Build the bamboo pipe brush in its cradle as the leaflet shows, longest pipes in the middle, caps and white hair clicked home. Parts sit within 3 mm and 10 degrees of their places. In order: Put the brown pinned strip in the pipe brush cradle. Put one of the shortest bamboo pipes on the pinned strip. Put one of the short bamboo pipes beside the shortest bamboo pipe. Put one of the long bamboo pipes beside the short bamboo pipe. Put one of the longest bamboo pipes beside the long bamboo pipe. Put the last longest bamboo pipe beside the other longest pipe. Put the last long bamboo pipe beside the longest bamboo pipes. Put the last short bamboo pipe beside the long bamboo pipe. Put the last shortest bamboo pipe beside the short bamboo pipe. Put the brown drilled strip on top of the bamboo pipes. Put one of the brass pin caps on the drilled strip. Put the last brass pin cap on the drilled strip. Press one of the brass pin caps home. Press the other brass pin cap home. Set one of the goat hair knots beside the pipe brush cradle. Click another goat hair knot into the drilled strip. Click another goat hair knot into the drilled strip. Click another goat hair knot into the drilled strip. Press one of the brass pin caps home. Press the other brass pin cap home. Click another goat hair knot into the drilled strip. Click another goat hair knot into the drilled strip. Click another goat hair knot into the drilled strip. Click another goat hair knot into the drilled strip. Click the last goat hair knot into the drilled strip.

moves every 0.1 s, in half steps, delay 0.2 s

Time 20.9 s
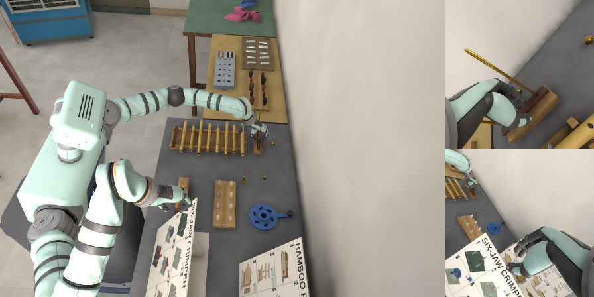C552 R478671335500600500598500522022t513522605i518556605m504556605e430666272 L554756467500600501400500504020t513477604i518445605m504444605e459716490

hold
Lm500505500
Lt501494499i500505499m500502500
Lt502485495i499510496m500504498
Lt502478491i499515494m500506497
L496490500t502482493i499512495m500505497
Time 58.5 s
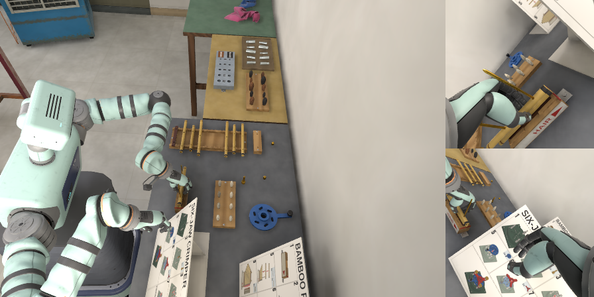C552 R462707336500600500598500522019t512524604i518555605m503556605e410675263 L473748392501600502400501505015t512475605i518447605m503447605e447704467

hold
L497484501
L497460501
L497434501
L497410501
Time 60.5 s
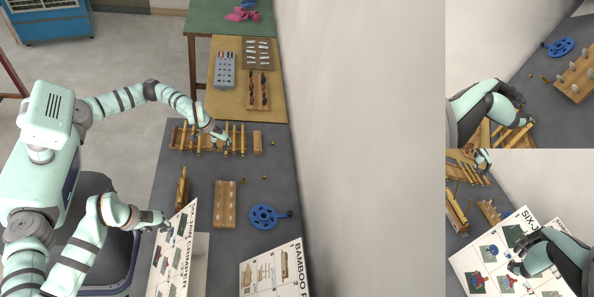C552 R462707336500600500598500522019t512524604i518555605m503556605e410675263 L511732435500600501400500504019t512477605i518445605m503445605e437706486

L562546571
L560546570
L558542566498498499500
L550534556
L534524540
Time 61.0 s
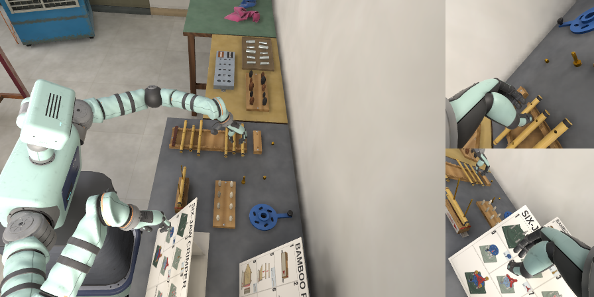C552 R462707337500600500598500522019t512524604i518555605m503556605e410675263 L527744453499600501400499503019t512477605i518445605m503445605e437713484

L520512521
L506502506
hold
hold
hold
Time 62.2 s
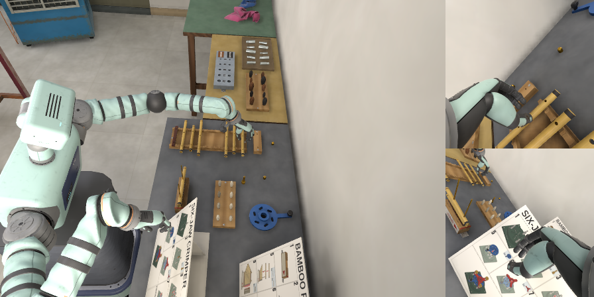C552 R462707336500600500598500522019t512524604i518555605m503556605e410675263 L536751462500600500400500503019t512477605i518445605m503445605e441714478

L496536500
L497528498
L496514500
L496502500
hold
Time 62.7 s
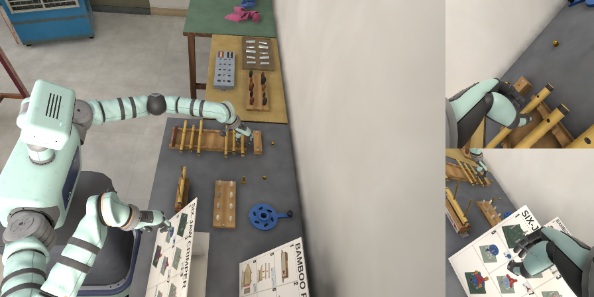C552 R462707337500600500598500522019t512524604i518555605m503556605e410675263 L536758462500600500400500503019t512477605i518445605m503445605e441718478

hold
L497496501t501496500i500502500m500503500
Lt501494500i500504500m500505500
Li500504500
Lt500495499m500501500
L496492500t501488496i499507498m500504498
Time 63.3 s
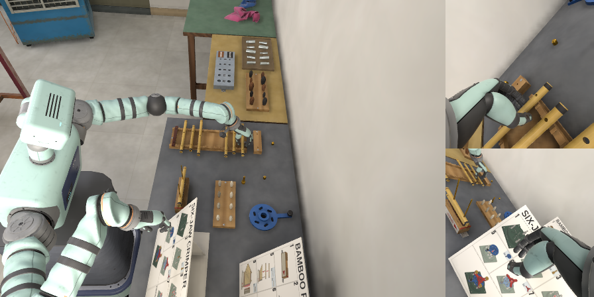C552 R462707336500600500598500522019t512524604i518555605m503556605e410675263 L536759462500600500400500503015t513474605i518447605m503447605e440718478

L496474500t502483493i499510496m500505497
L493452496t501486495
L479434480m500506498
L464424464t501485494i499511496
L450428451t502483494
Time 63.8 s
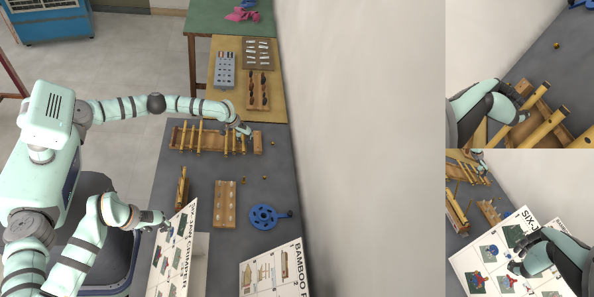C552 R462707337500600500598500522019t512524604i518555605m503556605e410675263 L536755462500600500400500503008t513470604i518449605m503449605e440716479

L443434439t501484494
L441438436t501485495i500510497e495472516
L439440435t501487495i500509497
L439440435t501488496i500508497m501505498
L439438435t501490497i500507498m501504498
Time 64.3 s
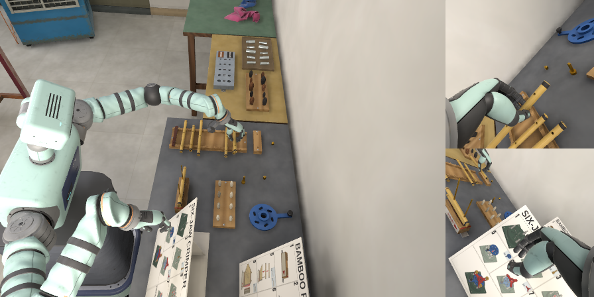C552 R462707337500600500598500522019t512524604i518555605m503556605e410675263 L523736448501600501400501503008t513470604i517449605m503449605e437710486

L436438435t500491497i500506498
L436442433t500491497
L435452430t500492497i500505498
L432464428m500503499
L429478424
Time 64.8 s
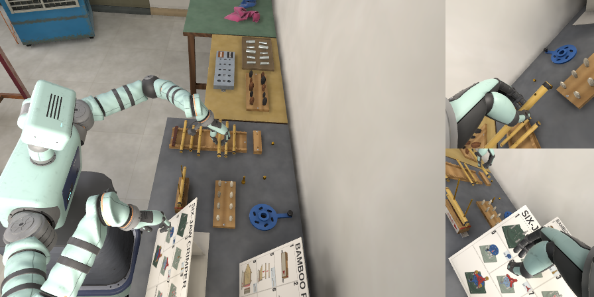C552 R462707336500600500598500522019t512524604i518555605m503556605e411675263 L507720430501600500400501503009t513471604i518449605m504449605e438700486

L428490423t501488496i499507498m500504498
L428496423t501485495i499509497m500506498
L428500423t502484495
L430502427
L437504434t501486495
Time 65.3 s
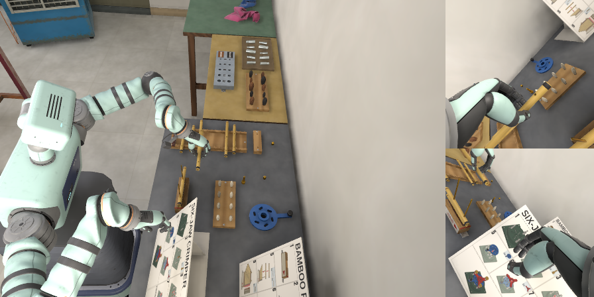C552 R462707336500600500598500522019t512524604i518555605m503556605e411675263 L488716410501600500400501503008t513471604i518450605m504449605e441691479

L451506449t501489496i499507498m500505498
L466510467t501491497i500505498m500503498
L483506485t501493498
Lt500494498i500504498
hold
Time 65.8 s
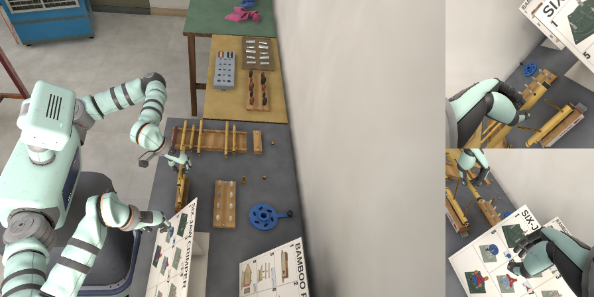C552 R462707336500600500598500522019t512524604i518555605m503556605e411675263 L473718394500600501400500503008t513470604i518449605m503449605e444684469

Lt501490497i499506499m500504499
Lt501487496i499508498
Lt501484494i499509497m500505498
L498498503t501486495i500509497
Lt501489497i500507498
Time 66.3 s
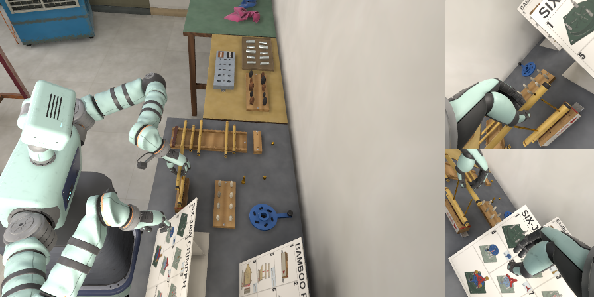C552 R462707336500600500598500522019t512524604i518555605m503556605e411675263 L473719393500600500400500503009t513471604i517449605m503449605e444684468

Lt501491497i500506498m501504498
L498496503t501492497i500505498
Lt500493498i500504499m500502499
Lt500494498i500503499
L497500501t500491497i500505498m500503499
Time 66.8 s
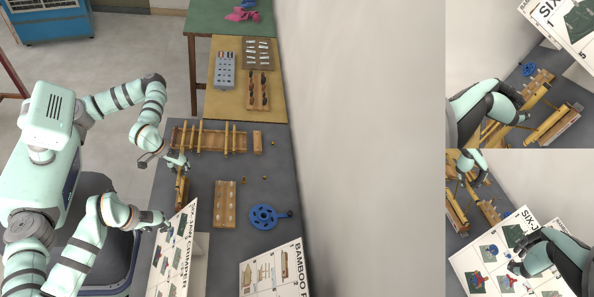C552 R462707336500600500598500522019t512524604i518555605m503556605e411675263 L473719394500600500400500503009t513471604i518450605m504450605e444684469

L497504501504504498500
L497506501t501490497m500504499
L497506501t501489496i499507498m500505498
L497506501t501487496
L499506502
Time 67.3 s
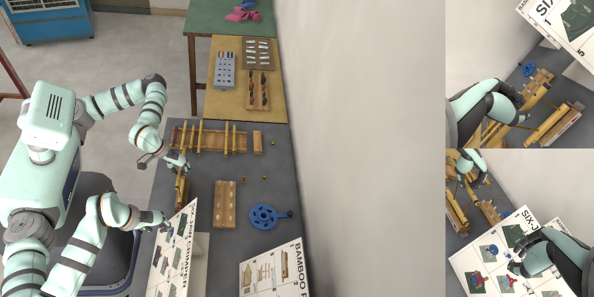C552 R462707336500600500598500522019t512524604i518555605m503556605e411675263 L473720394501600502400501505009t512471604i518450605m503449605e444685469

L499504502t501488496
Lt501489496e503514499
Lt501491497i500506498m500504498
Lt501492497
Lt501492498i500505498m500503499
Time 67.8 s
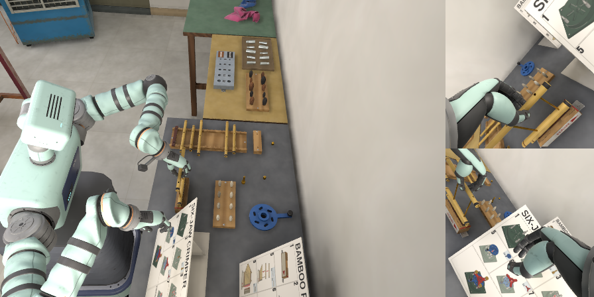C552 R462707336500600500598500522019t512524604i518555605m503556605e410675263 L473722394501600502400501505008t513470604i518449605m503449605e445687469

L497502501
L495512501501500498500t501490497i500506498m501504499
L495524501
L497534501501502498500
L499544502t500491497i499505498
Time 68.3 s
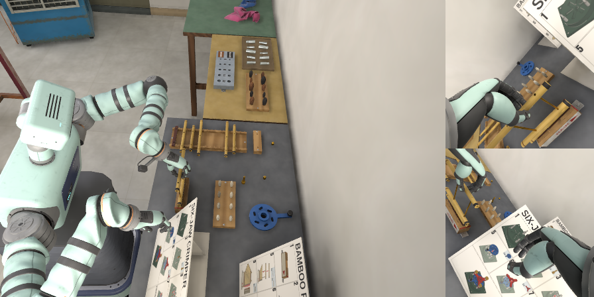C552 R462707336500600500598500522019t512524604i518555605m503556605e410675263 L473723394501600502400501505009t513471604i518450605m503449605e445688469

L497548501t500492498i499505499
L496550502t500493498i499504499m500503498
L496550502
L497544501t500493498
L497534501t500494498i500503499m500502499e502538501
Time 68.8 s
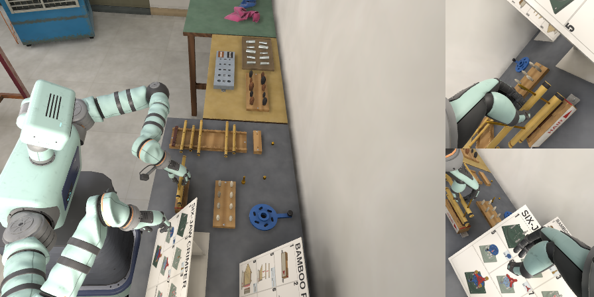C552 R462707336500600500598500522019t512524604i518555605m503556605e410675263 L473736394502600503400501506009t513471604i518449605m504449605e446696469

L497520501
Li500504499
Lt501492498i500505498m500503499
Lt501490497i500506498m500504499
hold
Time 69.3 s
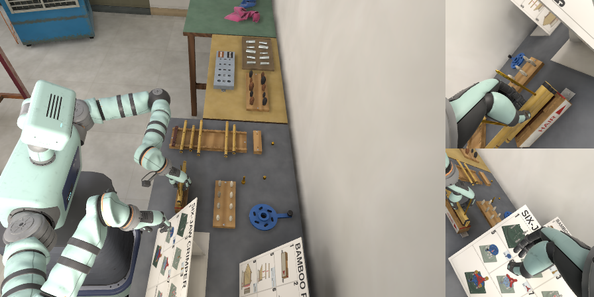C552 R462707336500600500598500522019t512524604i518555605m503556605e411675263 L473745394502600503400501506009t513471604i518449605m504449605e446703469

hold
L499498502t500495498i500503499m500502499
Lt500501500i499500500m500500499
Li500499500m500499500
Lt500501500i500498500m500498500
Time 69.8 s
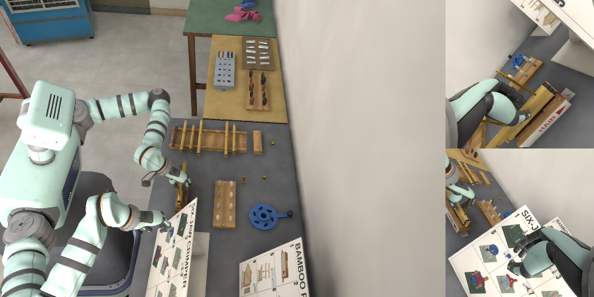C552 R462707336500600500598500522019t512524604i518555605m503556605e411675263 L473745394502600503400502506009t513471604i518450605m504449605e446703469

Lt500502500i500497500m500497500
Lt500503500i500497500m500497500
Lt500504500
hold
L497484501m500499500
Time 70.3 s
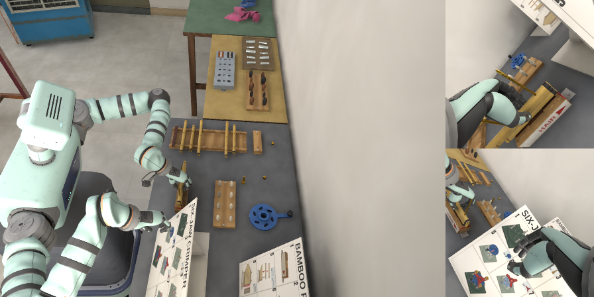C552 R462707336500600500598500522019t512524604i518555605m503556605e411675263 L473745394502600503400502506014t513473604i518447605m504447605e446703469

L497464501
L498442503
L499420502
L499408506
L501404514
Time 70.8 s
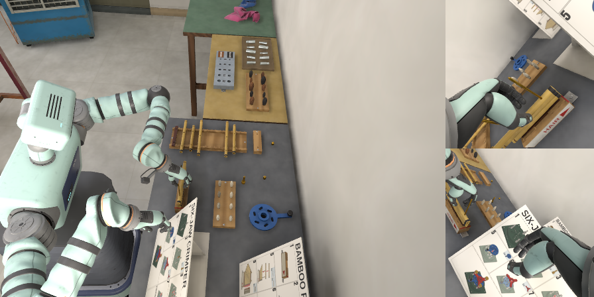C552 R462707336500600500598500522019t512524604i518555605m503556605e411675263 L473738394502600503400502506019t512477604i518445605m504445605e446698469

L504422535e482468529
L511456570e473498556
L516486592e465522577
L518502598500498500500e460532576
L516516597
